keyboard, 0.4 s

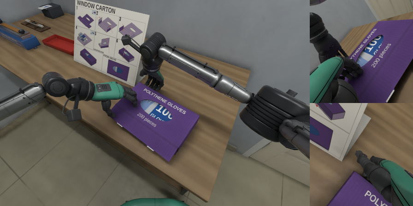R -53 426 412, -40 87 -30, 41 46 79, 0, tips 65 96 80, 23 81 104, 5 84 111, -13 79 106, -32 69 91. L -114 415 311, 18 98 9, -88 20 -43, 69, tips 17 -5 124, 21 -89 125, 4 -89 125, -13 -90 122, -27 -91 108. Base. Head 0 44. Camera 478, 0 78 63, 100 0 0

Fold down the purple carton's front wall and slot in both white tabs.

R> index 0 0 1 L> d3 f14 w8 i9 l18 x6 thumb -2 -11 0 index 0 4 0 middle 0 2 0 ring 0 2 0 little 0 1 1
